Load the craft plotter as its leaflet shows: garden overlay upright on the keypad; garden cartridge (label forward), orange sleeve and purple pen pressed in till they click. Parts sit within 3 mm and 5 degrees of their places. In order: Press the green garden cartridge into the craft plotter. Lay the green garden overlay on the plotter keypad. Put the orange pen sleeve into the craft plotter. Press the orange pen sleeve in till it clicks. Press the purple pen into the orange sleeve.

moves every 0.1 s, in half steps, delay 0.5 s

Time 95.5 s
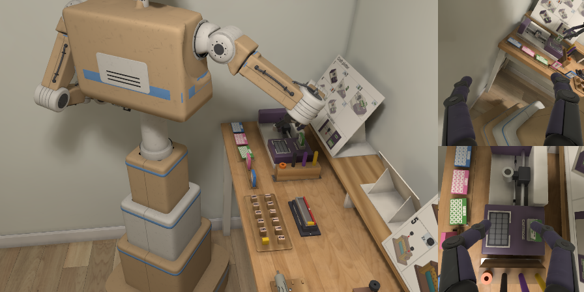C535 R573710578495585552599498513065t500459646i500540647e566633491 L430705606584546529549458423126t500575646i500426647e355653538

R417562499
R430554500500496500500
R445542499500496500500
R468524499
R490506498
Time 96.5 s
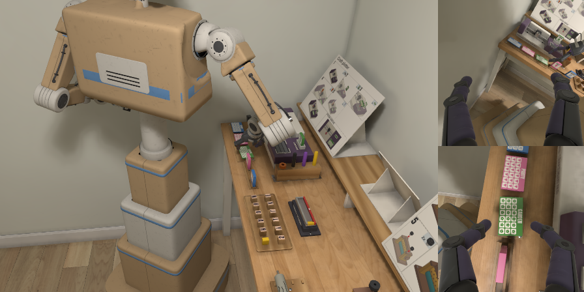C535 R533733578489585551598500522065t500459646i500540647e546652490 L430705606584546529549458423126t500575646i500426647e355653538

R495528519
R494534523
R496532522
R496528518500498500500
R494522515
R497510508
R497502501
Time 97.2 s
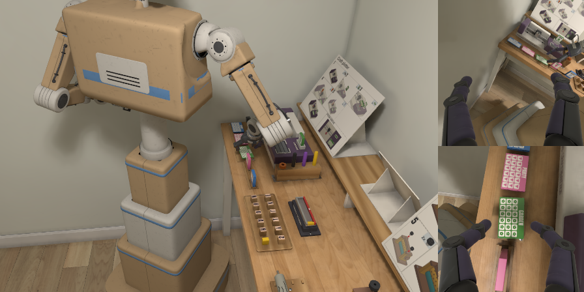C535 R533737580489585551598500522065t500459646i500540647e545654492 L430705605584546529549458423126t500575646i500426647e355653538

R498498499
hold
hold
hold
Rt500505500i500495500
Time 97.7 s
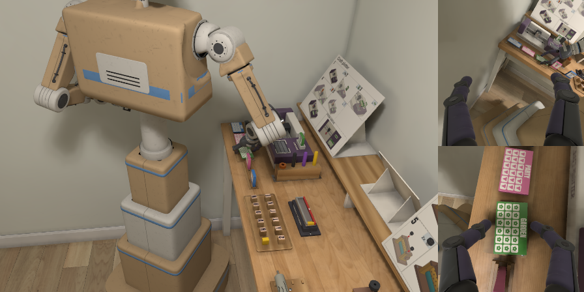C535 R532744584488585551597500523065t500459646i500540647e542658498 L430705606584546529549458423126t500575646i500426647e355653538

hold
Rt500505500i500495500
Rt500505500i500495500
Rt500505500i500495500
Rt500505500i500495500
Rt500502500
Rt500506499i500490498
Rt500510498i500483496
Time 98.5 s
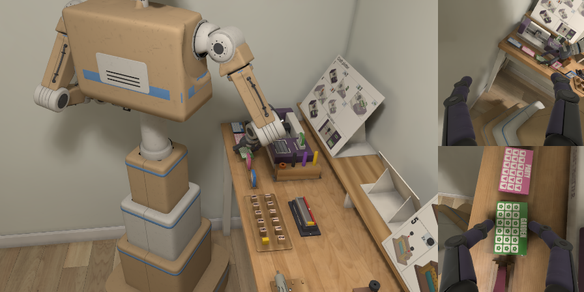C535 R532744584488585551597500523056t500464646i500536647e541658498 L430705606584546529549458423126t500575646i500426647e355653538

Rt500511498i500483496
Rt500513497i500482496
hold
hold
R498478499
R500454500
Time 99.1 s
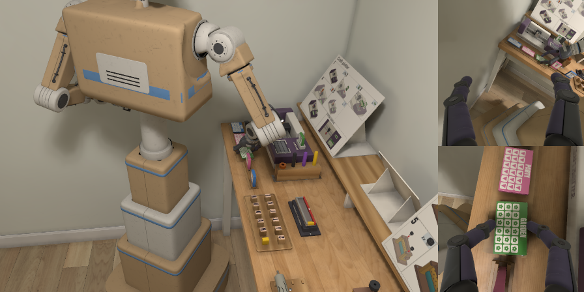C535 R532744584488585551597500523049t500467646i500533646e541658498 L430705606584546529549458423126t500575646i500426647e355653538

R503436499e528478482
R507424498501502503500e535472481
R521420495503502503500e538466478
R538426488507504505500e541458475
R562452482510504508500
R582476479513506511500
R587498477513508511500
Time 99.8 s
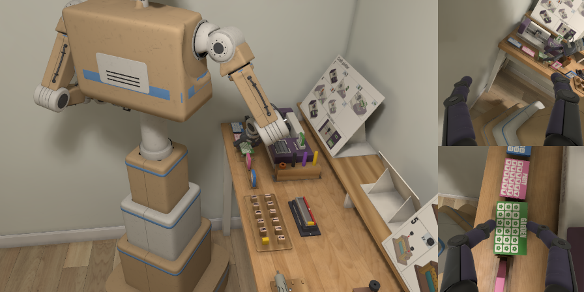C535 R532736584488585551597500522049t500467646i500533646e545655495 L430705606584546529549458423126t500575646i500426647e355654538

R586508476514508509500
R569512481512506507500
R550510486509504503500
R524504494
R505500498500502500500
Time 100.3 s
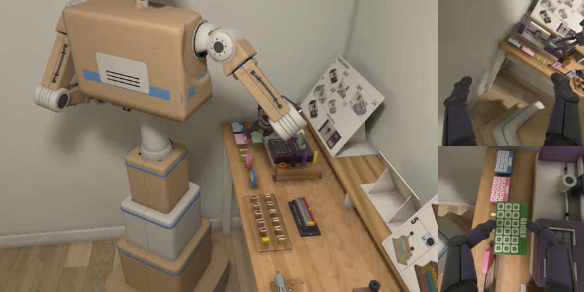C535 R545721581486580558598504519049t500468646i500533646e554645488 L430705606584546529549458423126t500575646i500426647e355654538

hold
hold
R513502499
R529506496498500499500
R531508497
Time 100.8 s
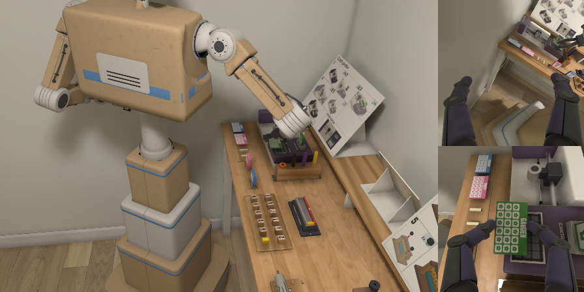C535 R562723577484574565599508515049t500468646i500533646e556642487 L430705605584546529549458423126t500575646i500426647e355654538

R523510496
R512506496
R505502498
R503502499499500497500
R500502500500500494500
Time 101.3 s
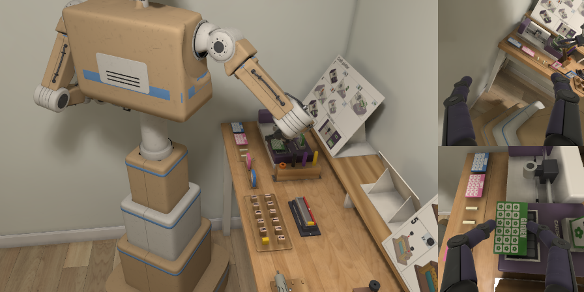C535 R565725576484574565599509514049t500468646i500533646e557642488 L430705605584546529549458423126t500575646i500426647e355654538

R498500499502502490500
R494500498503502486500
R495500496500502489500
hold
R499498497
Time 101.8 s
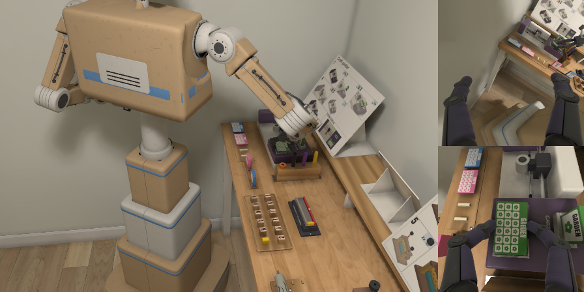C535 R569727576485575565599508514049t500468646i500533646e558642490 L430705605584546529549458423126t500575646i500426647e355654538

hold
hold
hold
Rt500506499i500491499
Rt500499500i500499500
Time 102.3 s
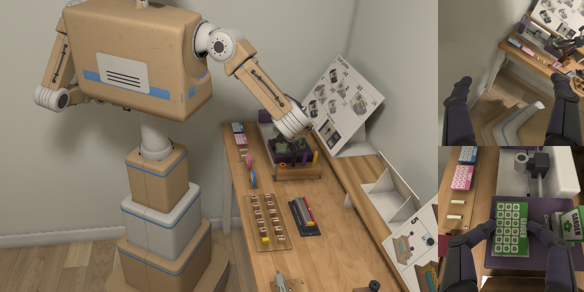C535 R569728575492575565599500513049t500468646i500533646e556643488 L430705605584546529549458423126t500575646i500426647e355654538

Rt500498500i500502500
Rt500496500i500504500
Rt500494500i500506500
Ri500504500
Rt500497500
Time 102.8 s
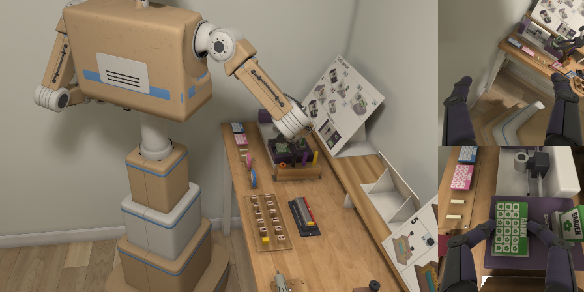C535 R569728575492575565599500513049t500467646i500533647e556643488 L430705606584546529549458423126t500575646i500426647e355654538

hold
hold
hold
R496476500
R495456496500504500500
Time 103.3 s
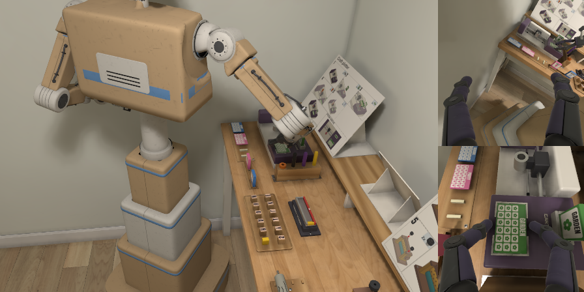C535 R569728575492576565599500513062t500460646i500539647e556643488 L430705605584546529549458423126t500575646i500426647e355654538

R492458486500516500500
R489470479500528500500
R486480474503534499500
R484488473503536499500e467498456
R486492474500536500500e464504463
R486492474500536500500e457510465
R487492472501536498500
